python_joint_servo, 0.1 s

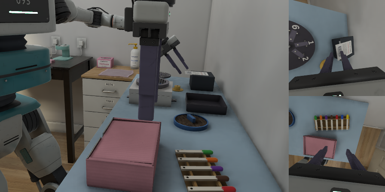R joints 105 17 -100 50 -76 95 16, 605 -170 196, 0 0 -100, 27 -96 0, 80. L joints 122 101 -126 87 -100 45 -83, 464 675 91, 61 18 -77, 74 22 64, 30. Torso joints 307. Base. Camera 750 -560 344, -35 88 -31, 92 38 5
right.servo_j([1.828, 0.300, -1.746, 0.877, -1.321, 1.654, 0.288])
right.gripper.move(0.080)
left.servo_j([2.121, 1.770, -2.195, 1.526, -1.741, 0.793, -1.456])
left.gripper.move(0.030)
torso.move(0.307)
base.move(0.000, 0.000, 0.000)

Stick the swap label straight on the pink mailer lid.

left.servo_j([2.110, 1.712, -2.223, 1.472, -1.701, 0.753, -1.459])
